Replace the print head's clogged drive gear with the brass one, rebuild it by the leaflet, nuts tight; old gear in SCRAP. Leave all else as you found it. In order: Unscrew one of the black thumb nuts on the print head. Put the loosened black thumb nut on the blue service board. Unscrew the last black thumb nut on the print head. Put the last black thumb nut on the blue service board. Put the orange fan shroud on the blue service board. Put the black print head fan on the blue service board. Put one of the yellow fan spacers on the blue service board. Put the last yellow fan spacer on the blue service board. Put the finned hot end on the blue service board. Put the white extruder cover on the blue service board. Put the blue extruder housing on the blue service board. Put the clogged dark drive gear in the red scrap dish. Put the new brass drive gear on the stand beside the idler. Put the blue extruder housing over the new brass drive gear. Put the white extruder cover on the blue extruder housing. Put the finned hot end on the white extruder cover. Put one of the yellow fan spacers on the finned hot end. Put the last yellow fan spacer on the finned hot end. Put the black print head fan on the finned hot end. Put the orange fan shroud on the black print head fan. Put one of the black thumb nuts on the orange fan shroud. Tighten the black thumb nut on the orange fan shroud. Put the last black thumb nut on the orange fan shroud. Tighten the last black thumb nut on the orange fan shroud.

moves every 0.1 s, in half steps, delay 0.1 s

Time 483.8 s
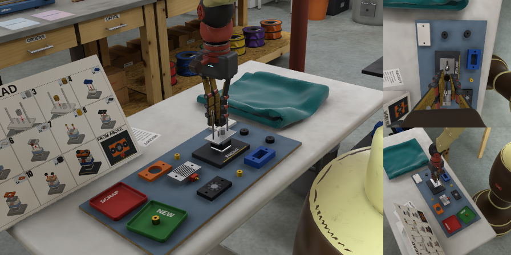C529 R509627500500600501578501438014e542479434

R500428498
R485442485
R456468459
R432496436
R418508429
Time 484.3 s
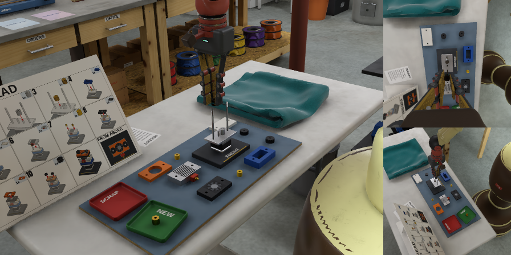C529 R504614494500600501576501435014e541472426

R416518427
R417524425
R418528427
R418528427
R420532429
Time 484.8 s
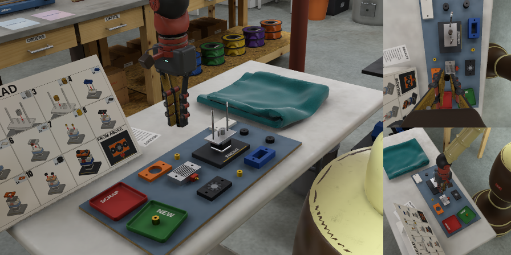C529 R481620476500600501576501435014e528475420

R420538429
R422542431
R424546433
R428552437
R435556444
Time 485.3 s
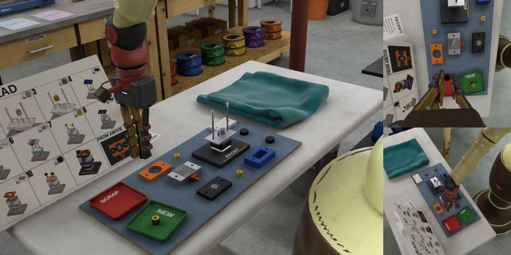C529 R460632458500600501576501435014e513484414

R449556455
R464552468
R479544483
R494530494
R500516500
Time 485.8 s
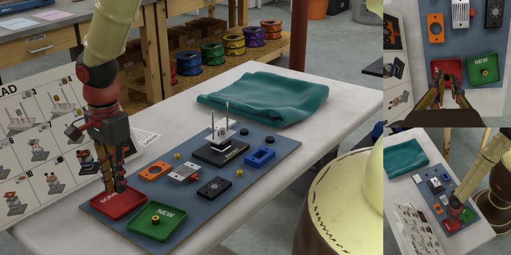C529 R449646449500600501576501435014e504494413

hold
hold
hold
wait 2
R504496502
R506496502
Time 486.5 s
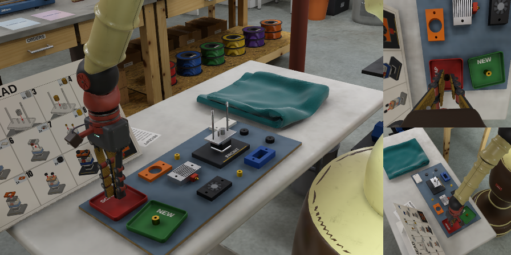C529 R449647449499600501576501435014e504494413

hold
hold
hold
R502510502
R502522502500502500500
R502524500
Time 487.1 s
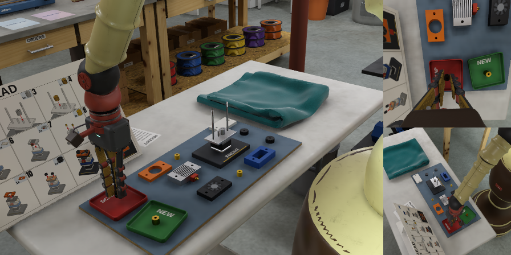C529 R450649449499600501576501435014e503496414

R502512500500500500500
hold
hold
R502496500
hold
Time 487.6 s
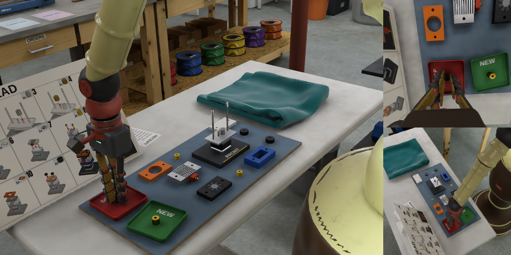C529 R449651449500600501576501434014e502497415

hold
hold
R502496500500500500513
hold
hold
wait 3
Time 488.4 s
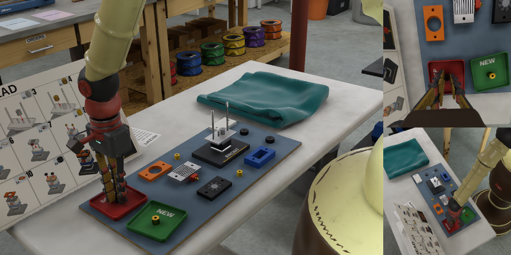C529 R449651449500600501576501434020e502497415

hold
hold
R504492500
R504478500
R515462491
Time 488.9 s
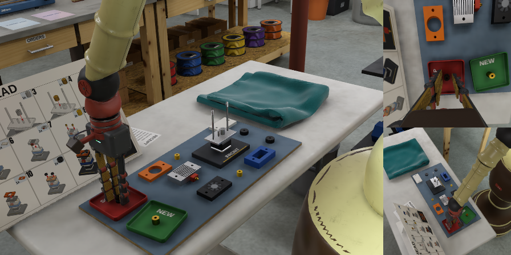C529 R450650449500600501576501434027e503496414

R540452468
R568458446
R584472433
R587488431
R574504443
